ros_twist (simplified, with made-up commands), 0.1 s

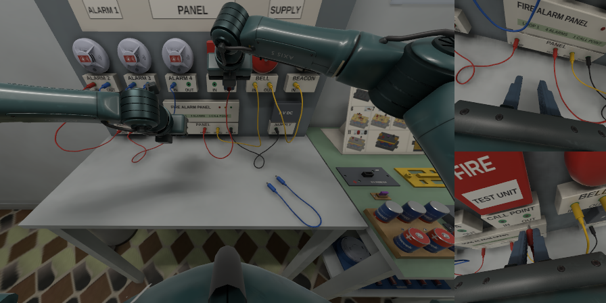R 636 -6 251, 71 0 -70, 0 -100 -1, 12. L 535 162 135, 70 0 -71, 0 -100 0, 28. Base. Head 0 40. Camera 114 0 412, 77 0 -64, 0 -100 0

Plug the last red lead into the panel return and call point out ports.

right_twist: {linear: {x: 0.048, y: 0.004, z: -0.003}, angular: {x: 0.00, y: 0.00, z: 0.00}}
right_gripper: {position: 0.006}
left_twist: {linear: {x: 0.000, y: 0.000, z: 0.000}, angular: {x: 0.00, y: 0.00, z: 0.00}}
left_gripper: {position: 0.028}
cmd_vel: {linear: {x: 0.000, y: 0.000}, angular: {z: 0.00}}
head: {pan: 0.00, tilt: 0.00}
